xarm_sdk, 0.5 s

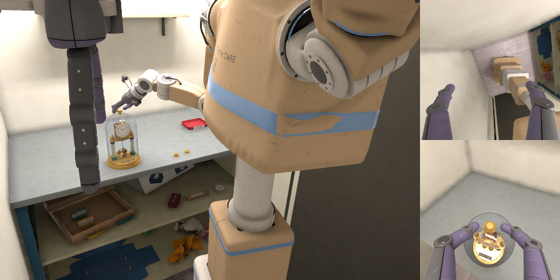R 323 -676 1050, 48 -59 -65, -78 -63 -1, 38, tips 0 -28 146, 0 27 147. L 332 307 1368, 0 0 -100, 0 -100 0, 126, tips 0 75 146, 0 -74 147. Base. Camera 299 617 1507, -25 -87 -43, -97 26 4
right.set_servo_cartesian([323.2, -675.5, 1050.4, -179.2, -49.7, -51.9])
right.set_gripper_position(256)
right.move_thumb(0.0, -27.8, 146.0)
right.move_index(0.0, 26.8, 146.6)
left.set_servo_cartesian([332.3, 307.3, 1368.0, -180.0, 0.1, 0.0])
left.set_gripper_position(850)
left.move_thumb(0.0, 74.5, 146.0)
left.move_index(0.0, -74.0, 146.6)
base.move(0.0, 0.0, 0.0)

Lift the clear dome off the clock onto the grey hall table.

right.set_servo_cartesian([323.2, -675.3, 1046.0, -179.2, -49.8, -51.8])
right.set_gripper_position(211)
right.move_thumb(0.0, -22.8, 146.0)
right.move_index(0.0, 21.8, 146.6)
left.set_servo_cartesian([332.0, 307.8, 1367.9, -180.0, 0.1, 0.0])
base.move(0.0, 0.1, 0.0)
